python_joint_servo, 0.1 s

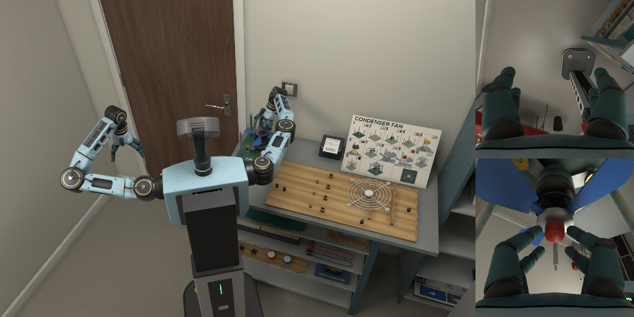R joints 89 41 -87 37 -63 99 -16, 574 -339 159, -11 48 -87, -97 -24 -1, 34, tips 19 -25 131, 19 25 131, -19 25 131, -19 -25 131. L joints 126 80 -91 121 -66 115 -43, 340 322 313, 0 0 -100, 0 -100 0, 112, tips 19 66 131, 19 -66 131, -19 -66 131, -19 66 131. Torso joints 734. Base. Camera -994 19 1457, 72 -11 -69, -18 -98 -4
right.servo_j([1.554, 0.720, -1.524, 0.650, -1.107, 1.727, -0.275])
right.gripper.move(0.034)
right.move_thumb(0.019, -0.025, 0.131)
right.move_index(0.019, 0.025, 0.131)
right.move_middle(-0.019, 0.025, 0.131)
right.move_ring(-0.019, -0.025, 0.131)
left.servo_j([2.197, 1.395, -1.596, 2.117, -1.145, 2.007, -0.756])
left.gripper.move(0.112)
left.move_thumb(0.019, 0.066, 0.131)
left.move_index(0.019, -0.066, 0.131)
left.move_middle(-0.019, -0.066, 0.131)
left.move_ring(-0.019, 0.066, 0.131)
torso.move(0.734)
base.move(0.000, 0.000, 0.000)

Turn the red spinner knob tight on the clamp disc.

right.servo_j([1.595, 0.469, -1.609, 0.322, -1.250, 1.899, -0.825])
right.move_thumb(0.019, -0.026, 0.131)
right.move_index(0.019, 0.026, 0.131)
right.move_middle(-0.019, 0.024, 0.130)
right.move_ring(-0.019, -0.024, 0.131)
left.servo_j([2.198, 1.397, -1.596, 2.118, -1.144, 2.007, -0.755])
